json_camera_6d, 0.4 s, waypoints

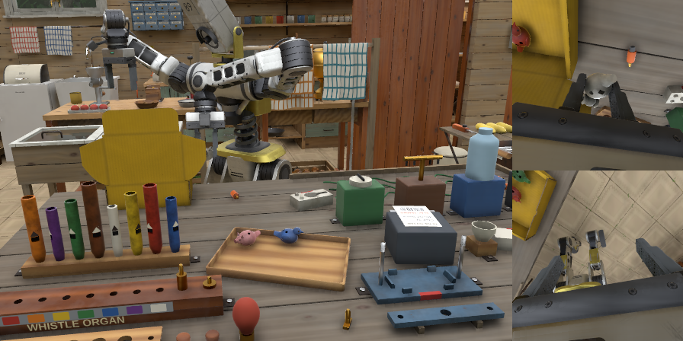R -449 -284 1439, 2 95 30, -81 -16 56, 110. L -144 -49 1263, 4 100 1, 100 -4 3, 35. Base. Camera 469, -2 -95 -30
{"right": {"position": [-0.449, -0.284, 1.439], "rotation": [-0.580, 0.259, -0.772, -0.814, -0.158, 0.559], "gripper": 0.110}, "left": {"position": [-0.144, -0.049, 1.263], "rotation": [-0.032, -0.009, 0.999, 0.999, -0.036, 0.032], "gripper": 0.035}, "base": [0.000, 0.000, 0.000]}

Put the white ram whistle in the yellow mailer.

{"right": {"position": [-0.449, -0.284, 1.439], "rotation": [-0.580, 0.260, -0.772, -0.814, -0.157, 0.559], "gripper": 0.110}, "left": {"position": [-0.251, -0.025, 1.244], "rotation": [-0.102, 0.028, 0.994, 0.993, -0.054, 0.103], "gripper": 0.030}, "base": [0.000, 0.000, 0.000]}
